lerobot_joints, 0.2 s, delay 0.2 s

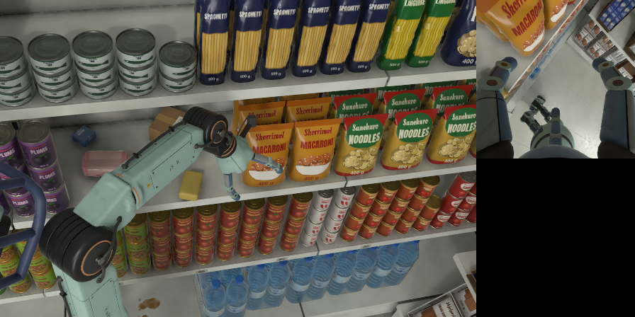R joints 50 -10 97 -8 59 124, 273 -367 1211, 12 -51 -85, -98 -20 -3, 127, tips 0 -73 149, 62 36 149, -61 36 149. Torso joints 192. Camera -486 -88 2234, 61 -19 -77, -21 -97 8
{"j1.pos": 49.6, "j2.pos": -10.0, "j3.pos": 96.6, "j4.pos": -7.8, "j5.pos": 58.9, "j6.pos": 124.3, "grip.pos": 90, "thumb_x.pos": 0.0, "thumb_y.pos": -73.1, "thumb_z.pos": 148.7, "index_x.pos": 61.5, "index_y.pos": 35.6, "index_z.pos": 149.3, "middle_x.pos": -61.5, "middle_y.pos": 35.5, "middle_z.pos": 149.3, "t1.pos": 191.9}

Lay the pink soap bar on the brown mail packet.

{"j1.pos": 47.1, "j2.pos": -11.2, "j3.pos": 101.1, "j4.pos": 10.4, "j5.pos": 60.0, "j6.pos": 105.8, "grip.pos": 89, "thumb_x.pos": 0.0, "thumb_y.pos": -71.5, "thumb_z.pos": 147.0, "index_x.pos": 61.7, "index_y.pos": 35.7, "index_z.pos": 146.5, "middle_x.pos": -62.6, "middle_y.pos": 35.7, "middle_z.pos": 146.6, "t1.pos": 191.9}
